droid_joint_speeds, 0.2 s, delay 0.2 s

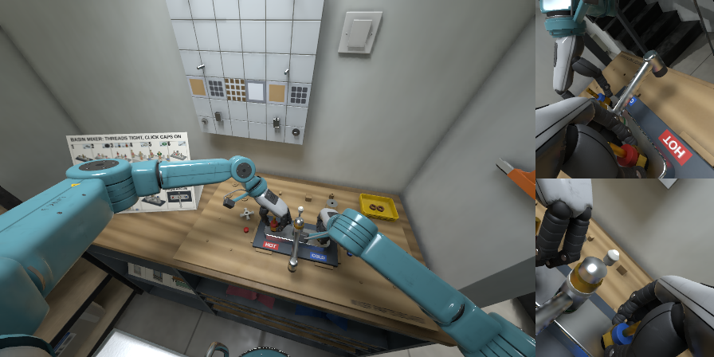R joints 44 23 -59 114 12 -93 60, 468 -72 78, 0 0 -100, 100 4 0, 22, tips 15 28 125, 25 64 125, 6 65 125. L joints 78 35 -89 89 103 -53 -50, 469 80 78, 0 1 -100, 7 100 1, 22, tips 16 -27 124, 25 -64 126, 6 -64 124. Torso joints 316. Base. Camera 146 20 578, 72 18 -67, 24 -97 0

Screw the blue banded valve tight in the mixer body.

[0.24, 0.31, -0.07, -0.23, 1.08, 0.81, -1.41, 0.65, 0.000, 0.000, 0.000, 0.000, 0.000, 0.000, 0.000, 0.000, 0.000, -0.19, 0.14, 0.08, 0.60, -1.90, -0.09, 2.72, 0.65, 0.000, 0.000, 0.000, -0.005, 0.001, 0.004, 0.005, -0.004, 0.005, 0.004, 0.000, 0.000, 0.00]
